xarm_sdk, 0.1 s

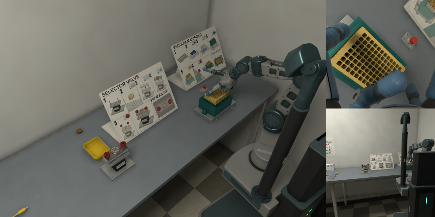R 503 -62 150, 52 10 -85, 18 -98 0, 132, tips 0 -72 158, 126 0 136, 0 79 157, 23 0 98. Base. Camera -357 909 1131, 61 -43 -67, -57 -82 1
arm.set_servo_cartesian([502.7, -62.3, 150.3, -179.7, -32.2, 10.0])
arm.set_gripper_position(701)
arm.move_thumb(0.0, -72.5, 157.7)
arm.move_index(126.5, 0.0, 135.6)
arm.move_middle(0.0, 78.9, 157.3)
arm.move_ring(23.4, 0.0, 98.1)
base.move(0.0, 0.0, 0.0)

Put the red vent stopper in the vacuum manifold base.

arm.set_servo_cartesian([544.2, -52.4, 162.4, -179.8, -33.6, 18.0])
arm.set_gripper_position(700)
arm.move_thumb(0.0, -72.9, 157.8)
arm.move_index(126.4, 0.0, 135.7)
arm.move_middle(0.0, 78.8, 157.4)
arm.move_ring(23.4, 0.0, 98.0)
